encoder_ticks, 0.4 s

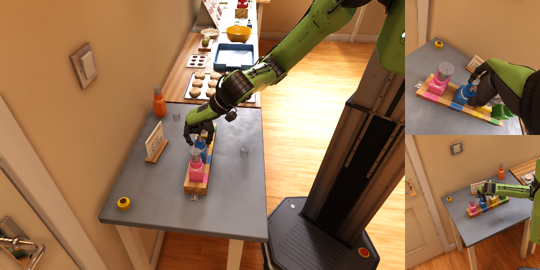R joints -3 34 117 -97 67, 421 -384 117, 0 0 -100, 50 -86 0, 22, tips 6 19 125, 24 69 126, 6 45 70, -11 41 62. Torso joints 803. Base. Camera 836 47 657, -54 -54 -65, -70 72 -2
2014,2430,3376,950,2807,22,6,19,125,24,69,126,6,45,70,-11,41,62,803,0,0,2048

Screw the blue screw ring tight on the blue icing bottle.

2014,2429,3376,949,2807,0,9,42,123,24,48,121,6,45,70,-11,41,62,803,0,0,2048
